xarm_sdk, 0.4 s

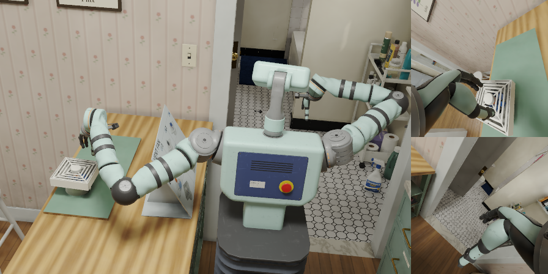R 444 -175 272, 0 0 -100, 100 0 0, 81, tips 13 -10 103, 18 89 104, 3 90 105. L 124 668 217, -1 1 -100, -72 -69 0, 50, tips 12 -8 105, 20 -70 105, 6 -71 105. Base. Camera -1337 172 1207, 85 3 -52, 7 -100 5
right.set_servo_cartesian([444.2, -175.2, 271.6, -179.8, 0.0, 90.0])
right.set_gripper_position(850)
right.move_thumb(12.6, -10.4, 103.3)
right.move_index(17.8, 89.0, 104.3)
right.move_middle(3.4, 89.6, 105.3)
left.set_servo_cartesian([123.6, 668.0, 216.7, 179.9, 0.6, -46.1])
left.set_gripper_position(528)
left.move_thumb(12.3, -7.9, 104.8)
left.move_index(19.9, -70.3, 105.2)
left.move_middle(5.6, -70.7, 105.5)
base.move(0.0, 0.0, 0.0)

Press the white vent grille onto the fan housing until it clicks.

right.set_servo_cartesian([444.6, -174.8, 271.9, -179.8, -0.1, 90.0])
right.move_thumb(12.6, -10.3, 103.3)
left.set_servo_cartesian([122.5, 665.4, 221.9, 179.6, 0.4, -46.2])
left.set_gripper_position(534)
left.move_thumb(12.3, -7.8, 104.8)
left.move_index(19.9, -70.4, 105.2)
left.move_middle(5.6, -70.9, 105.5)
